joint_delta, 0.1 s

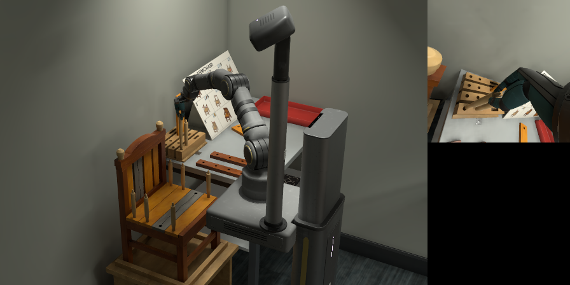R joints 38 47 8 68 -8 28 3, 580 -329 512, 1 -1 -100, 84 -53 1, 5, tips 13 26 104, 13 50 105, 6 38 53. Torso joints 570. Base. Camera -774 1883 1782, 42 -77 -47, -88 -48 0

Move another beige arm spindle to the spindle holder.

R499504499507499492501495t502513496i502488496m500500500
